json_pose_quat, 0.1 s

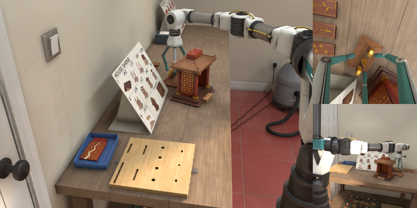R 592 -666 50, -1 0 -100, -95 31 1, 72, tips 0 -43 200, 36 21 200, -38 22 200. Base. Camera 334 907 724, 20 -85 -49, -98 -22 -2
{"arm": {"position": [0.592, -0.666, 0.050], "rotation": [0.002, 0.588, -0.809, -0.002], "gripper": 0.072, "thumb": [0.000, -0.043, 0.200], "index": [0.036, 0.021, 0.200], "middle": [-0.038, 0.022, 0.200]}, "base": [0.000, 0.000, 0.000]}

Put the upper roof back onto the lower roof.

{"arm": {"position": [0.592, -0.667, 0.033], "rotation": [0.001, 0.588, -0.809, -0.001], "gripper": 0.049, "thumb": [0.000, -0.030, 0.198], "index": [0.023, 0.013, 0.197], "middle": [-0.022, 0.013, 0.197]}}
